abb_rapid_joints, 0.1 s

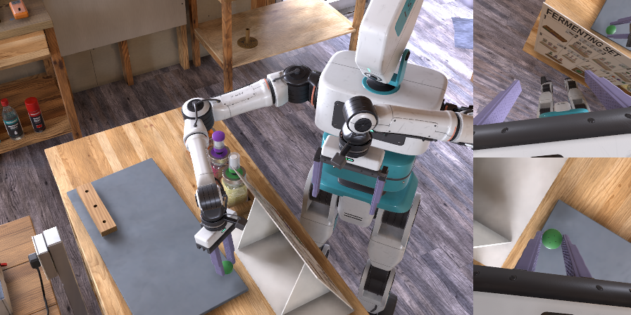R joints 78 51 -85 87 -91 78 -42, 519 -264 50, 4 17 -98, 98 -21 0, 39. L joints 128 9 -97 71 -54 101 -117, 440 18 375, 0 0 -100, 0 -100 0, 128. Torso joints 409. Base. Camera 1362 165 1374, -66 -30 -69, -41 91 -1
T_ROB_R: MoveAbsJ [77.9,50.9,-84.7,87.4,-90.7,78.0,-42.2], vmax, fine, tool0;
T_ROB_R: g_MoveTo 39.0;
T_ROB_L: MoveAbsJ [128.2,9.2,-97.1,71.1,-53.9,101.4,-116.6], vmax, fine, tool0;
T_ROB_L: g_MoveTo 128.0;
Set_torso [408.5];
Set_base [0.0,0.0,0.0];

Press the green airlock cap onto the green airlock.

T_ROB_R: MoveAbsJ [78.0,51.5,-84.5,87.8,-90.5,78.2,-42.4], vmax, fine, tool0;
T_ROB_R: g_MoveTo 0.2;
